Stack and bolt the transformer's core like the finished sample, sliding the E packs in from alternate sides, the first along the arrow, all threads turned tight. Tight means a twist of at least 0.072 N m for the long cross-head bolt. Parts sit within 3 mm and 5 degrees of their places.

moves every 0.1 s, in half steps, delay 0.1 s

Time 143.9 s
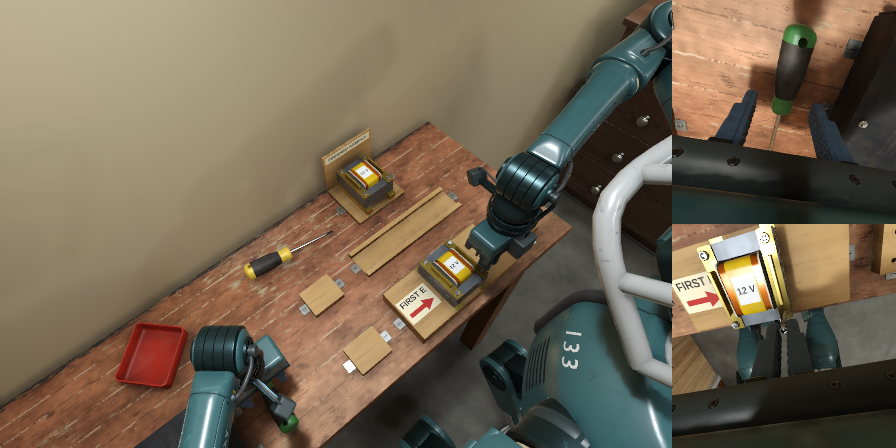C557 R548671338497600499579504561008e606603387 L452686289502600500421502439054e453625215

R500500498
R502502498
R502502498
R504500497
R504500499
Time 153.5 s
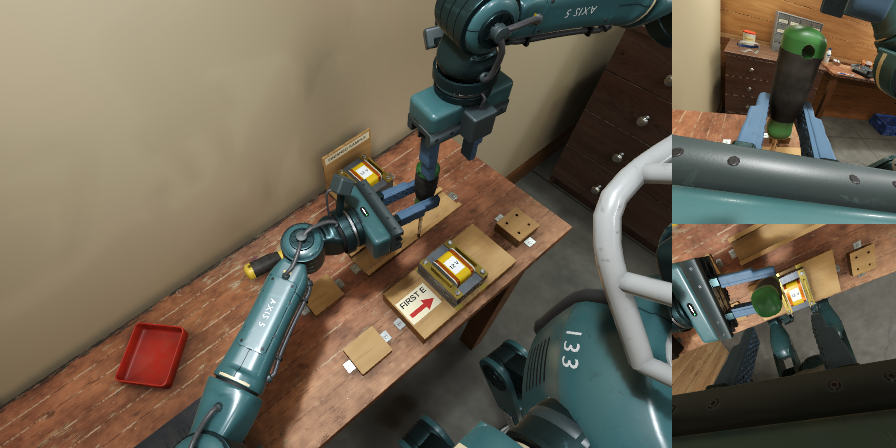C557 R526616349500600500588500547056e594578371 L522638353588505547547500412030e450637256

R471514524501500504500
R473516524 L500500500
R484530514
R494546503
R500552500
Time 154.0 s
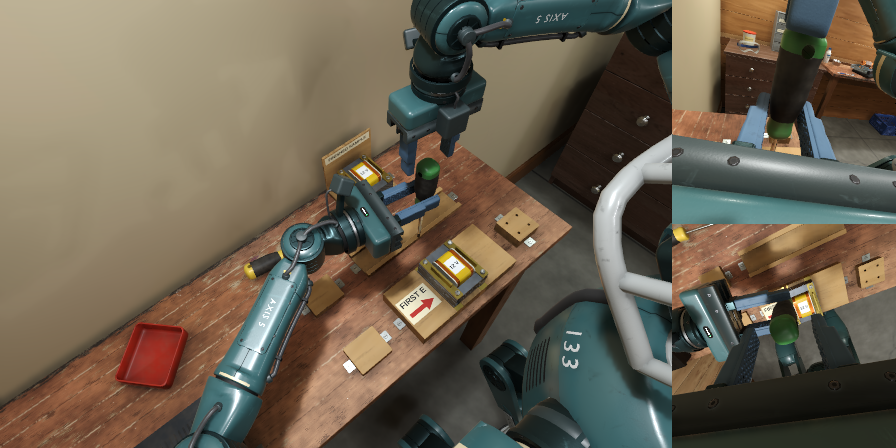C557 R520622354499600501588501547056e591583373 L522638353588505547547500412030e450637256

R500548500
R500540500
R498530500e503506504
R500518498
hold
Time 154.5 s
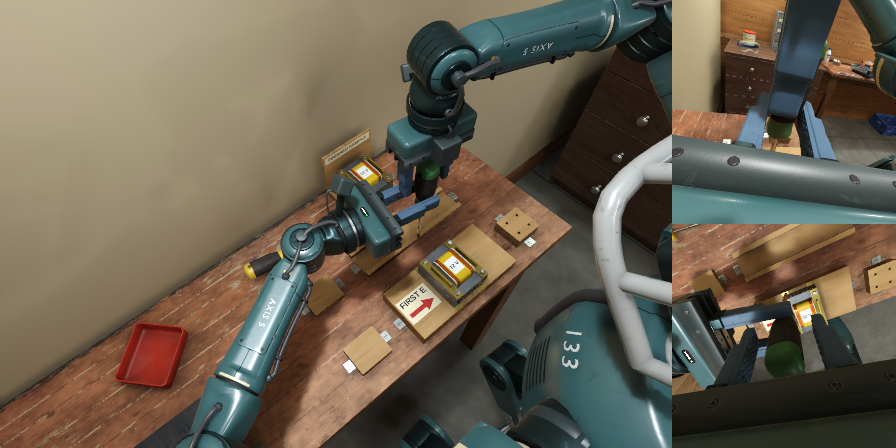C557 R520633354498600501588501547056e592586375 L522638353588505547547500412030e450637256

R500500500
R500498500500500500460
R500498500500500500460
R500500500500500500460
R500500500500500500460
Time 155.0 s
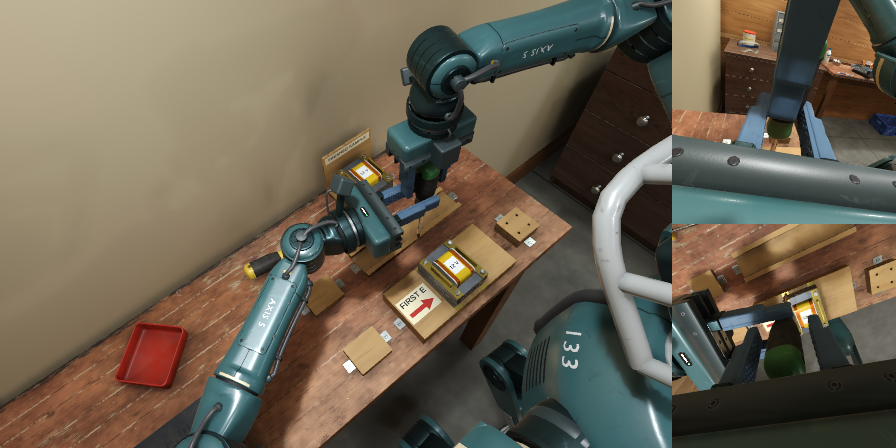C557 R520633354498600501588501547040e592586375 L522638353588505547547500412030e450637256

R500500500500500500465
hold
hold
hold
L500500500500500500526
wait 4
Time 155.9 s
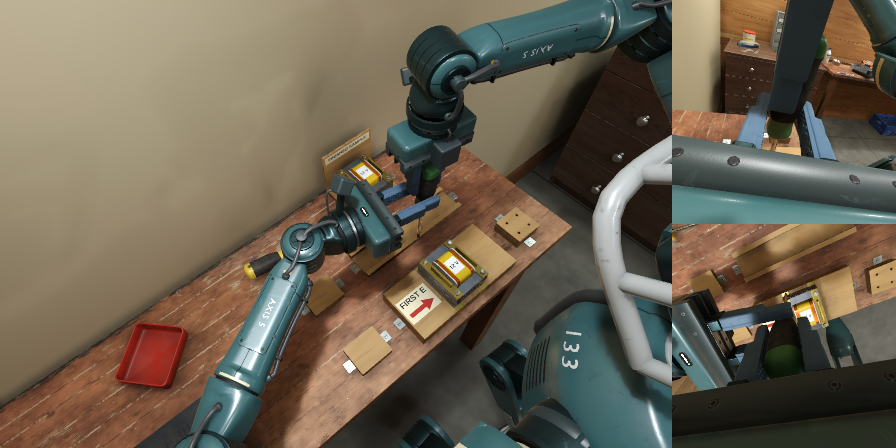C557 R520633354498600501588501547029e592586375 L522638353588505547547500412031e450637256

hold
hold
hold
L491500495
L478498489
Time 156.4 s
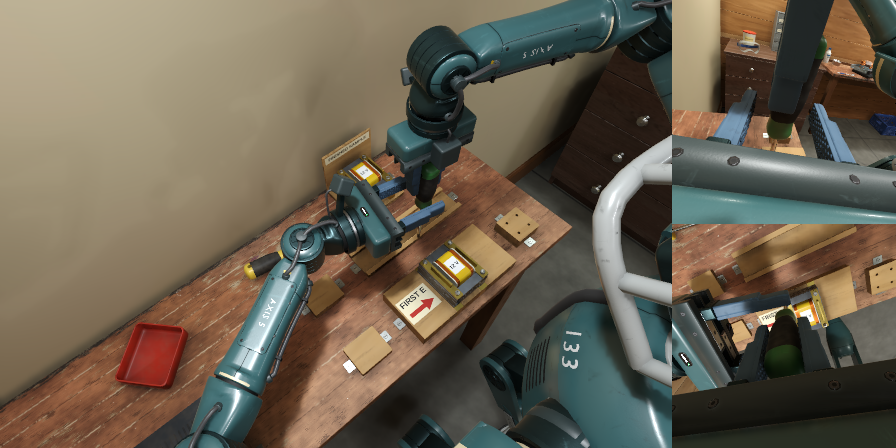C557 R520633354498600501588501547029e592586375 L522638352588505547547500412056e450637256

L461496479
L441496470
R504500499500492500500 L433496465
R510500501500478500500 L430496463
R520502501500456500500 L441496470
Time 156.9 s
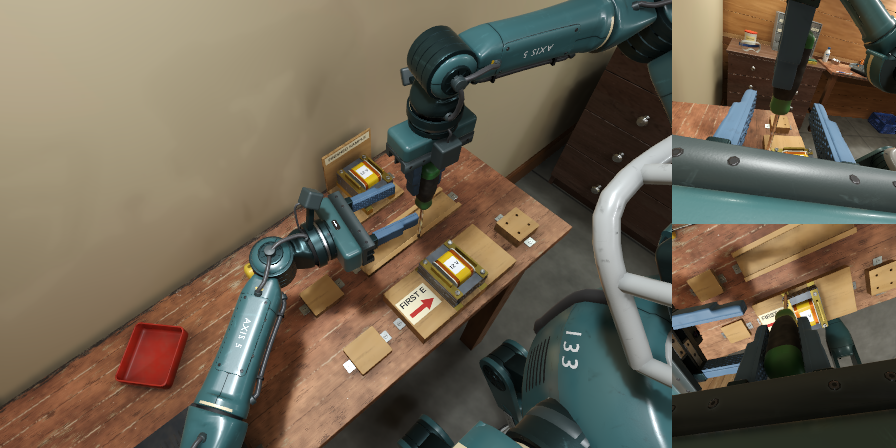C557 R520633354498600501586501551029e592586376 L508637345588505547547500412056e449636244

R533504502500434500500 L459496479
R541506503500418500500e529520520 L478498489
R545508502500408498500e531520520 L491500495
R544510500502406498500e527526521
R538512501502412498500e525526519
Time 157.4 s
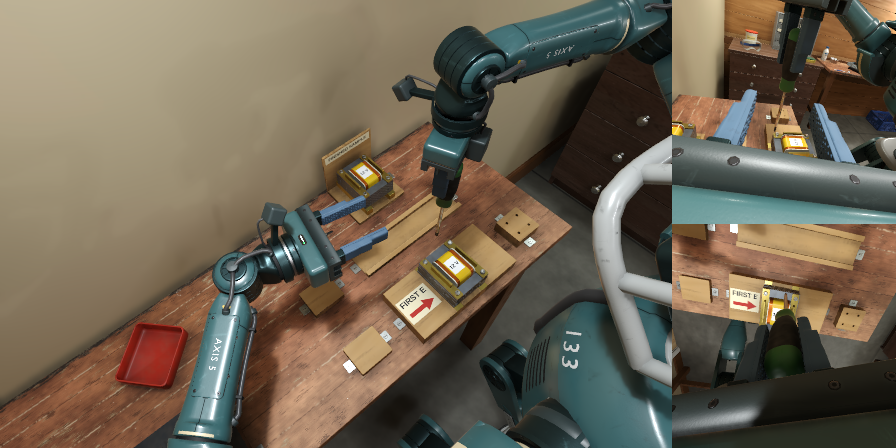C557 R530635354499600500531500595029e600592382 L500637341588505547547500412056e449636241

R529514502500430498500e518522514
R516516502500452500500
R508512501500474500500
R502506500
hold
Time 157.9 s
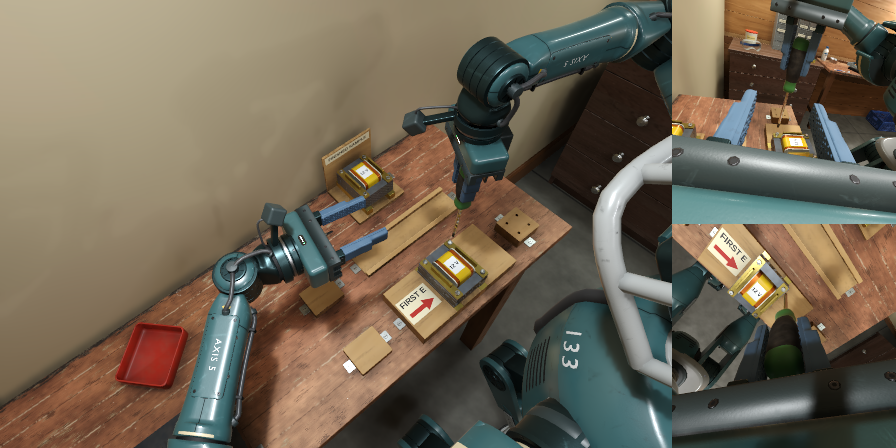C557 R536639354500600501483500599029e603597384 L500637341588505547547500412056e449636241

hold
hold
R498502498
R496504499
R496508499
R496510499498500500500
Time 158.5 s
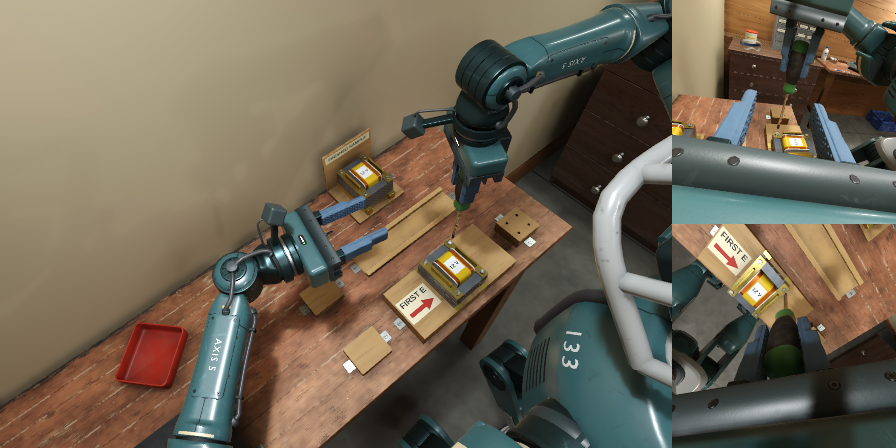C557 R535640354500600501483500599029e602597384 L500637341588505547547500412056e449636241

R496510499
R498508498
R498508498
R500510500
R500510500
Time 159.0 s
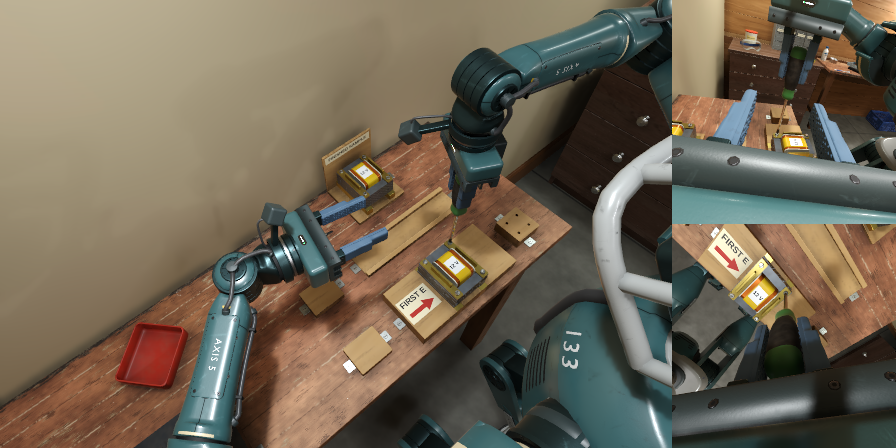C557 R534642354501600500483500599029e601598385 L500637341588505547547500412056e449636241

R500500500
hold
hold
hold
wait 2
R500504502498544500500
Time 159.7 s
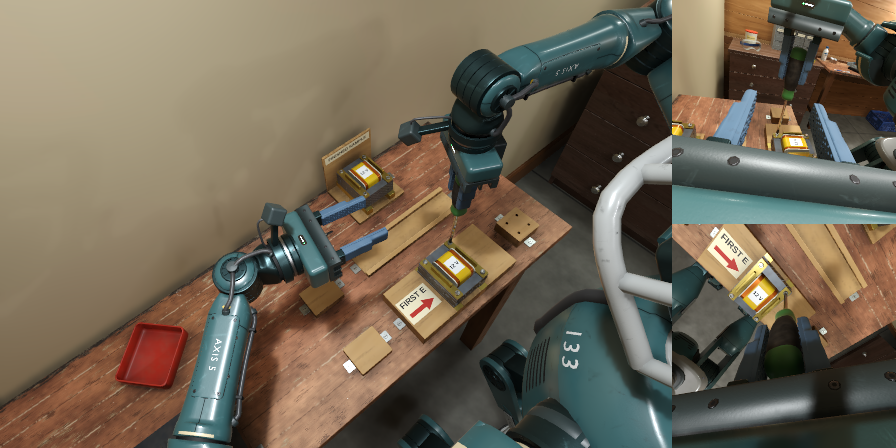C557 R534642354500600500483500599029e602598385 L500637341588505547547500412056e449636241

R499506504498588500500
R501506504500602500500e513480494
R501506504500604500500
R501506504500604500500
R503508504500606500500e513478492
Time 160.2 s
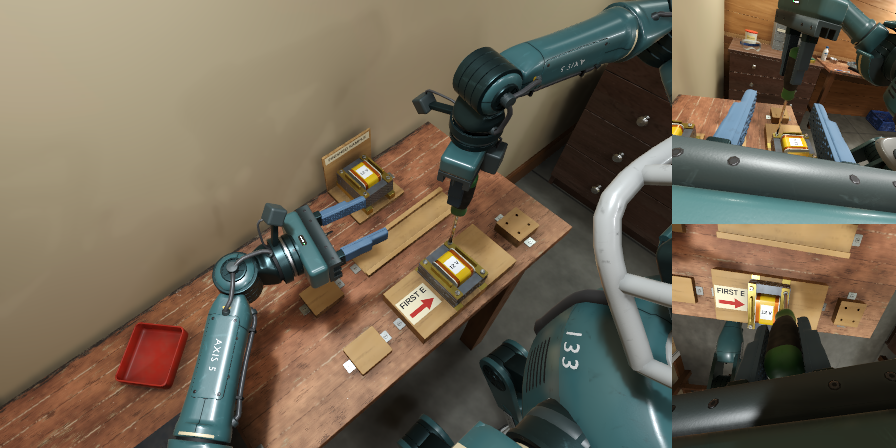C557 R535642355499600500568500574029e604594383 L500637341588505547547500412056e449636241

R503508504500606502500e515474490
R504508503500606502500e513476490
R502508502500606500500e511478490
R504508501500604500500e509478489
R504508499500604500500e508476487
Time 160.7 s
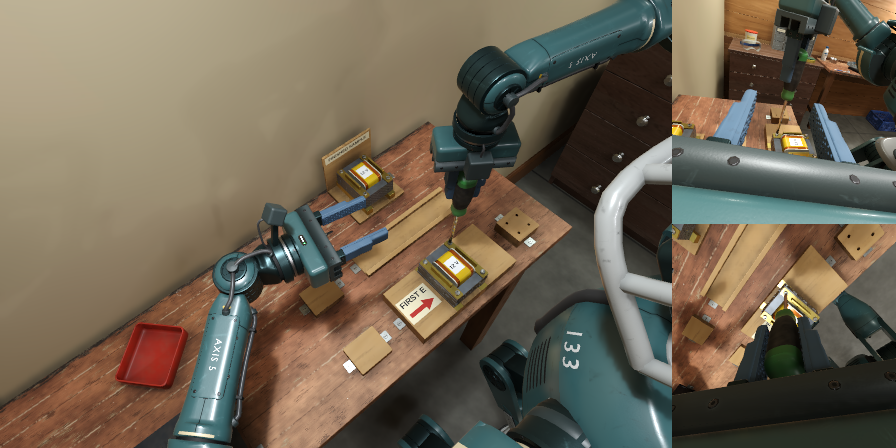C557 R536642355499600501599501484029e607586380 L500637341588505547547500412056e449636241

R504508499502598502500e508476487
R502508500502562500500e503486492
Re502496498
R498508502500504500500
hold
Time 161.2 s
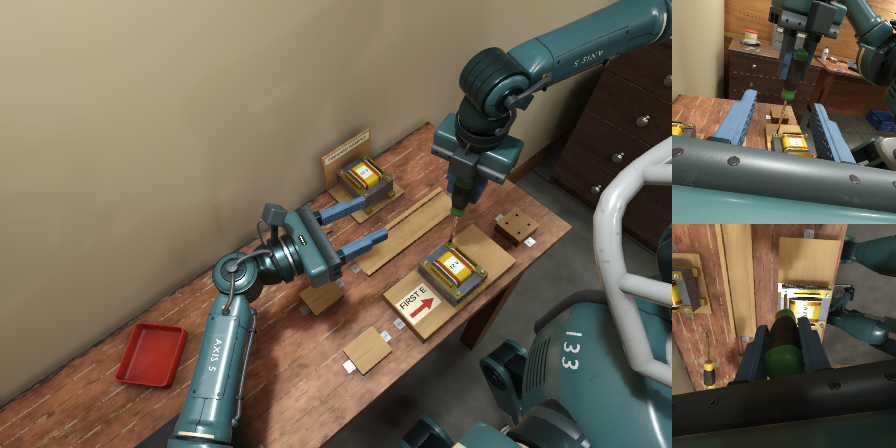C557 R537642355499600501580501441029e608583378 L500637341588505547547500412056e449636241

R500508500502508502500
R502508500502544502500
R502508498500584500500
R502508498502602500500e501470478
R501508496502604500500e500466474
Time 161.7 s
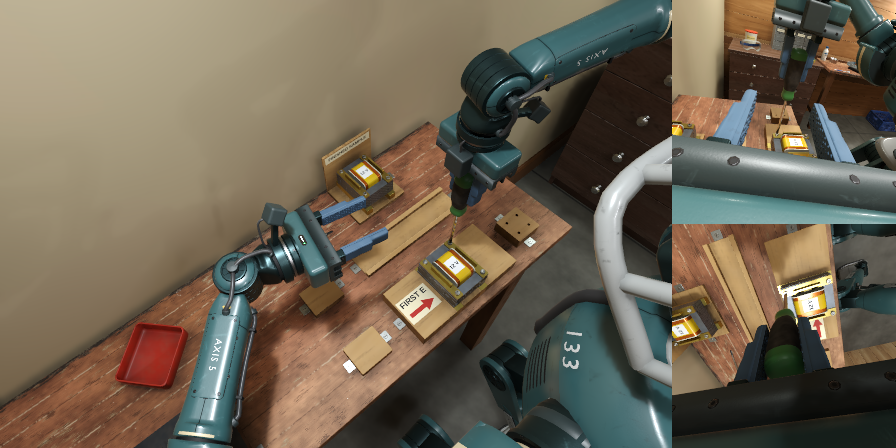C557 R537642355500600502540502408029e608579375 L500637341588505547547500412056e449636241

R501508496502604500500e499468474
R499508496502604500500e497468474
R499510496500606500500e494468471
R499510496500606498500
R497510496500606498500
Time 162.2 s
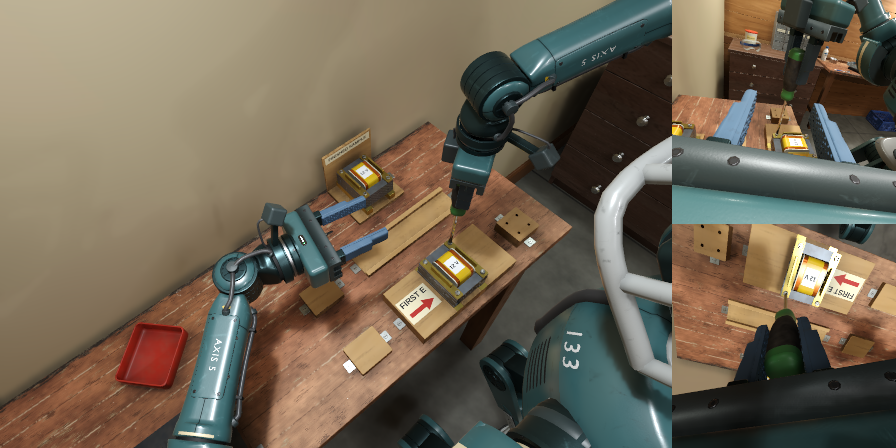C557 R537642354501600502445502416029e608570367 L500637341588505547547500412056e449636241

R497510496500606498500
R497510496500604498500
R497510496500598498500e489486481
R498510498500562498500e493496493
Re496502501
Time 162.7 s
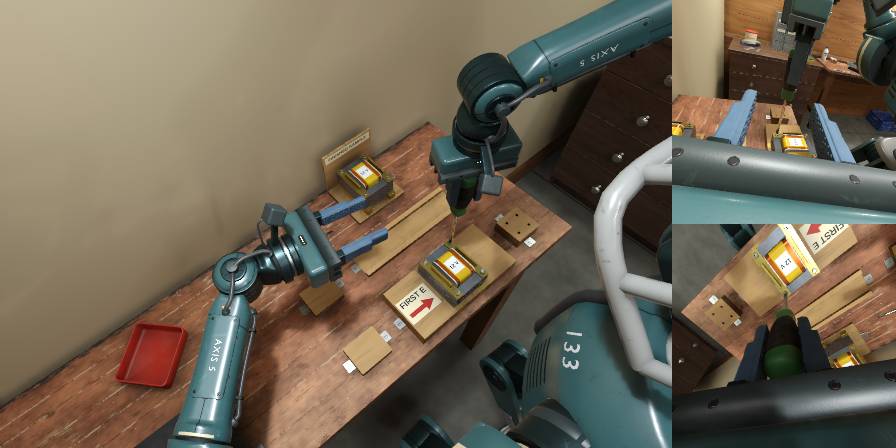C557 R536642353501600501401501486029e606565361 L500637341588505547547500412056e449636241

hold
hold
R502502500
R502494500498494500500
R504492499500452500500
R504496501500408500500
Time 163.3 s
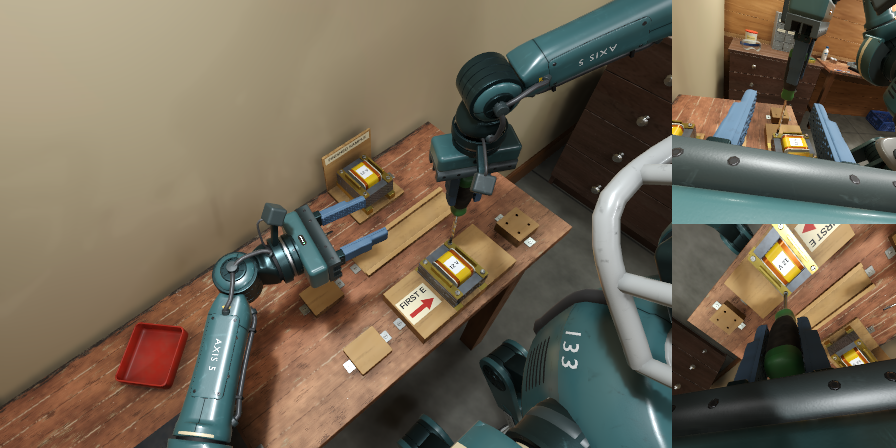C557 R536641353501600501402501481029e607566363 L500637341588505547547500412056e449636241

R504500503500390500500
R503500506498388500500e507532533
R503498506500388500500
R501498506500388500500
R501500506500386500500e502532530
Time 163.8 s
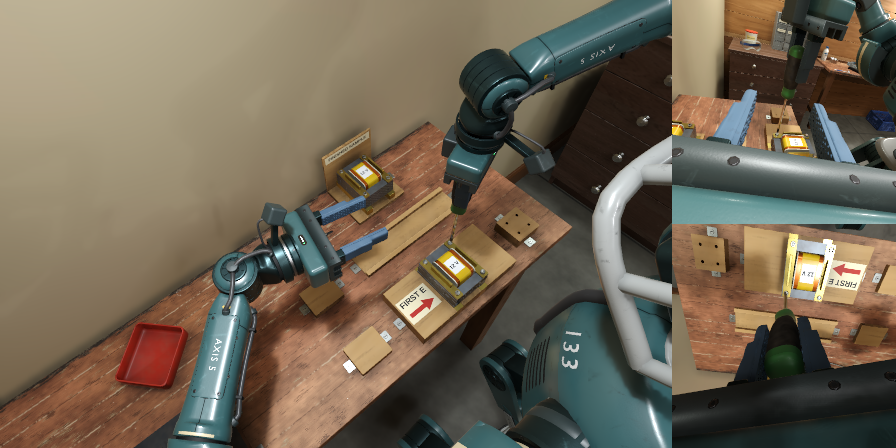C557 R537641354501600502467503406029e608576372 L500637341588505547547500412056e449636241

R499500506498386500500
R497500504498388500500
R497500504500386502500e501530520
R497500504500386502500
R496498503500386500500
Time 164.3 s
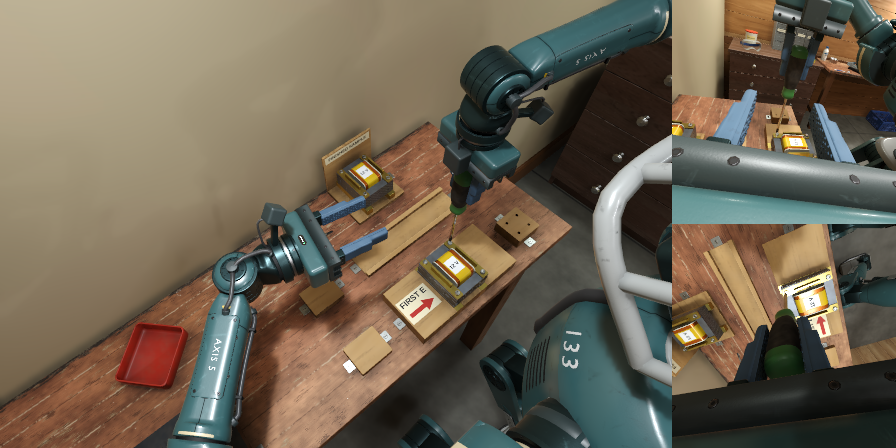C557 R537641355499600503568503427029e608585379 L500637341588505547547500412056e449636241

R494500503500388500500e492528515
R494500501498386500500
R496500499500386500500e491524511
R496500499500386500500
R496500497500386500500
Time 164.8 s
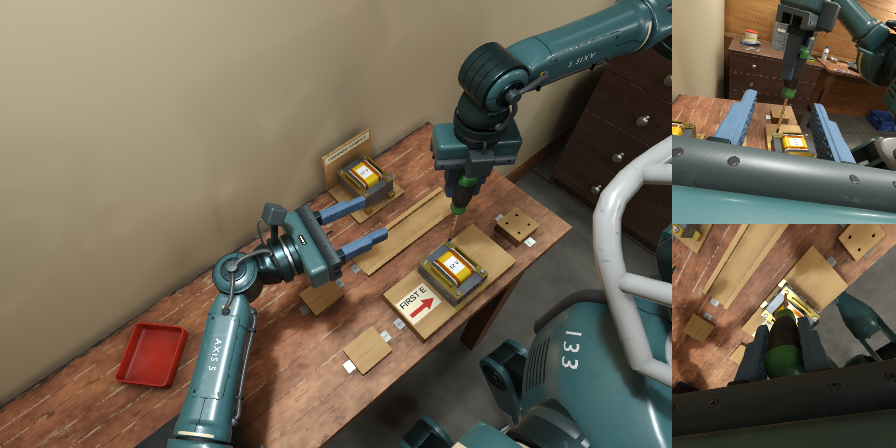C557 R535641356498600501597502526029e605592383 L500637341588505547547500412056e449636241

R496500497500388500500e487524510
R497500496500386500500
R497500496500386500500e487522506
R499500496500386500500
R499500494500394500500
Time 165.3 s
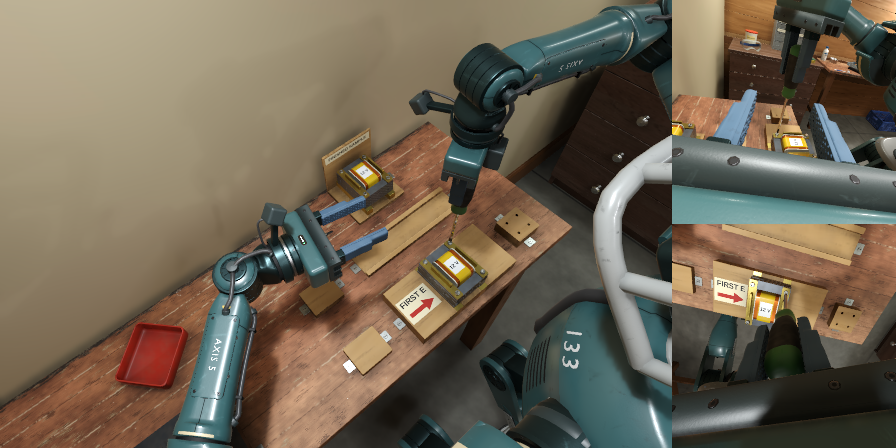C557 R534641355499600499523501597029e602599385 L500637341588505547547500412056e449636241

R499508496500434500500e494510503
R500514498500478500500e500504502
R502510500
hold
hold
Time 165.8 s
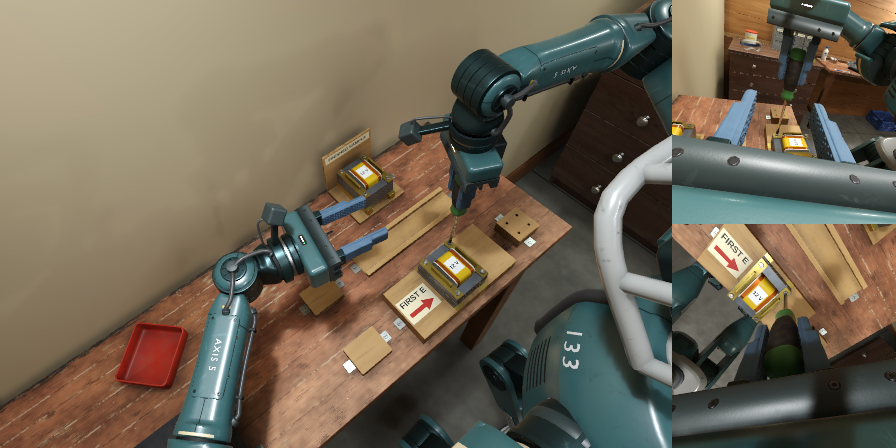C557 R534642354500600500483500598029e601601386 L500637341588505547547500412056e449636241

hold
R498506502500548500500
R499506504500596500500
R501506506500614500500e516480496
R503506506500616500500
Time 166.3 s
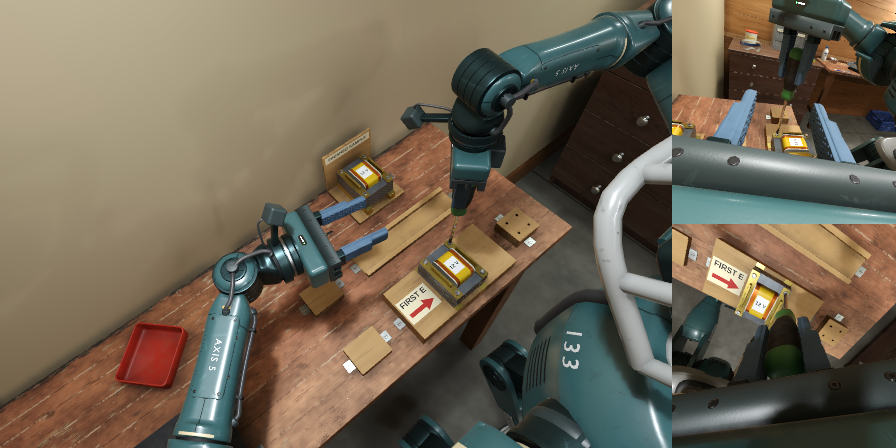C557 R535642355500600500538500593029e603598385 L500637341588505547547500412056e449636241

R503506506500616500500e515478494
R503506504500618500500
R504506503500618500500e515474490
R504508501500616500500
R504508501500616500500
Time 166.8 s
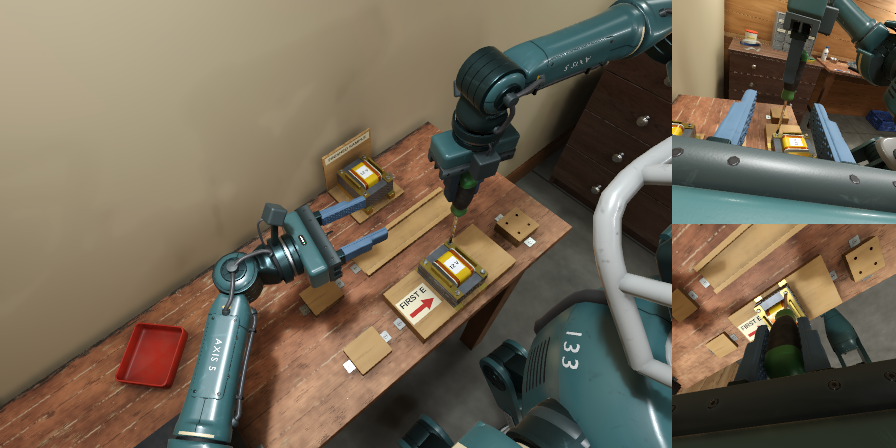C557 R536642356499600501600501510029e606592382 L500637341588505547547500412056e449636241

R504508499502616500500e511472488
R504508499502616500500e510468485
R504508497502616500500e508470485
R504508497502616500500e506470483
R504508497502616500500e504470481
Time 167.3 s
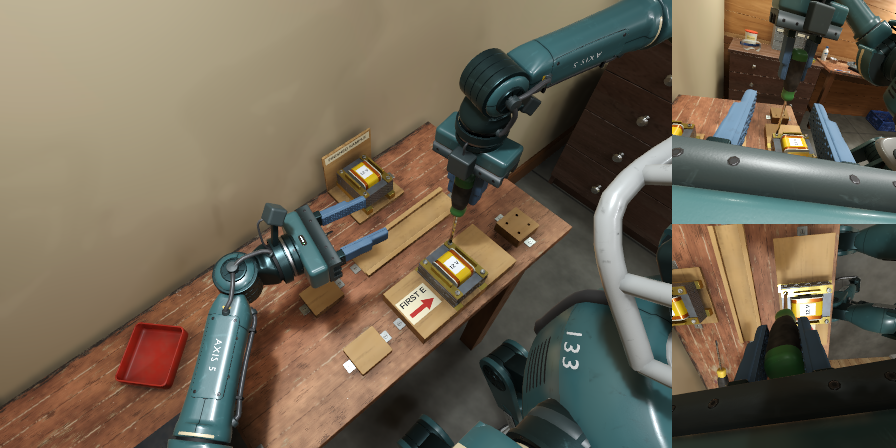C557 R537642355500600502555502417029e607583378 L500637341588505547547500412056e449636241

R501508496502616500500e501470480
R501508496502616500500e499466476
R499508496502616500500e498466472
R497508496502616500500e496468472
R497508496502616498500e494468471
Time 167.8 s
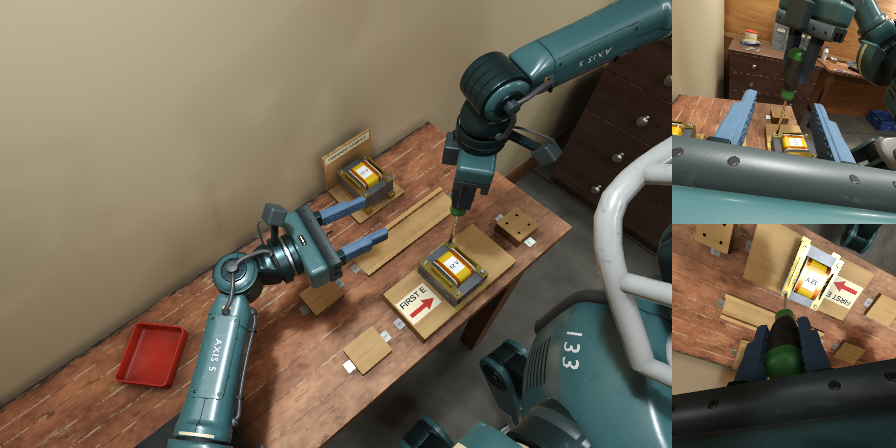C557 R537642353501600502453502412029e607575371 L500637341588505547547500412056e449636241

R496510497500618498500e491466467
R496510499500618500500
R496508499502608500500
R498502500500568500500
R500494500500518500500
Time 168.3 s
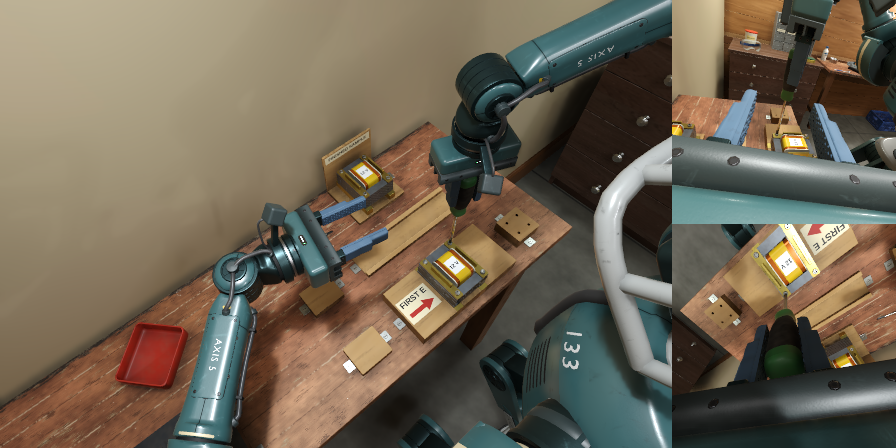C557 R536642353501600501401501485029e606567363 L500637341588505547547500412056e449636241

R502492502500458500500
R504494501500410500500
R504500503498392500500e506528531
R504500503498388500500
R503498504500386500500
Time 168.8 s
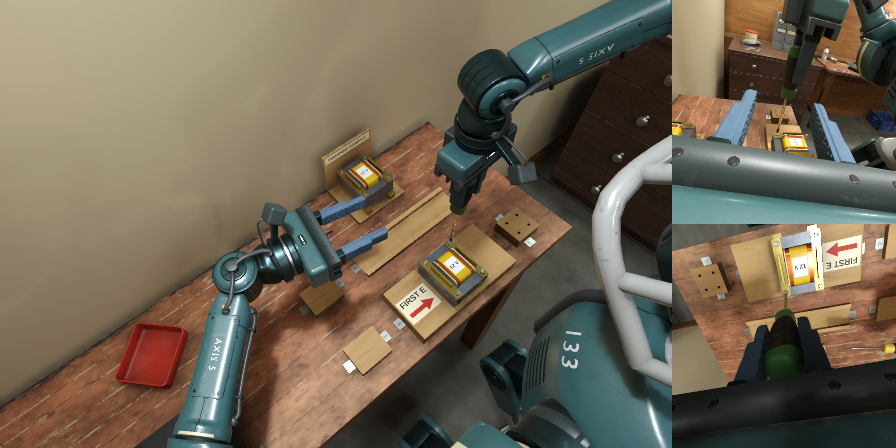C557 R537641353501600501439502421029e607573370 L500637341588505547547500412056e449636241

R503500506500386502500
R501500506500388500500e503530526
R501500506500388500500
R499498504498386500500
R497500504498386500500e499530520
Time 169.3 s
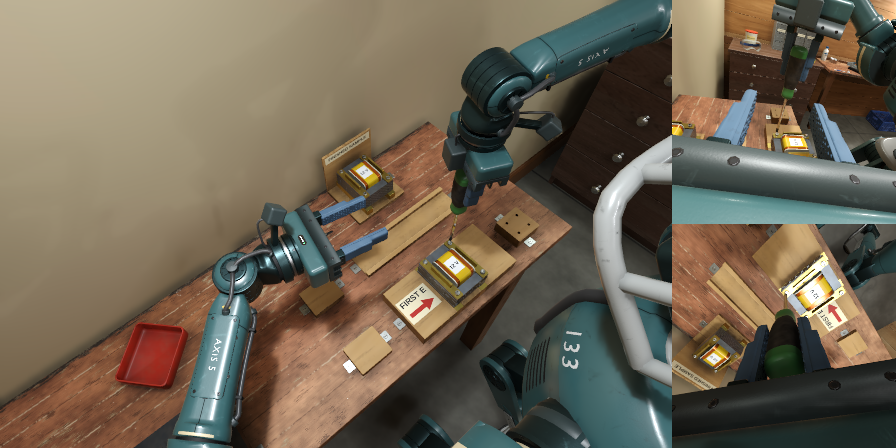C557 R537641355500600502541502409029e608583378 L500637341588505547547500412056e449636241

R495500505500386500500
R496500503500386500500
R496500503498388500500e496528515
R494500503498388502500
R494500499500386502500
